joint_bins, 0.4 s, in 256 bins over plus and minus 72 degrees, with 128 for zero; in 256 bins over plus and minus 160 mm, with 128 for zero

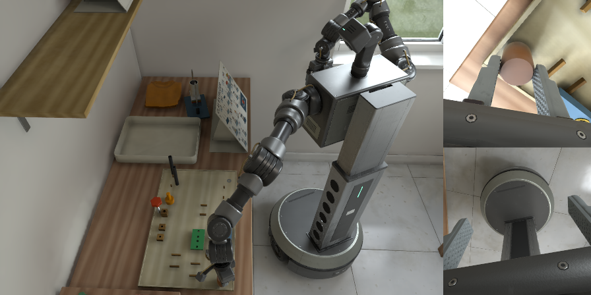R joints 123 11 -110 130 -59 17 -153, 377 -86 994, 0 0 -100, 0 -100 0, 110. L joints 77 135 -142 47 -42 45 -70, -326 748 854, 0 0 -100, 100 3 0, 38. Torso joints 699. Base. Camera -788 916 2063, 63 -25 -73, -39 -92 -2

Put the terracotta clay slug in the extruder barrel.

128 128 128 128 128 128 128 255 127 128 129 129 128 128 128 82 128 128 128 128
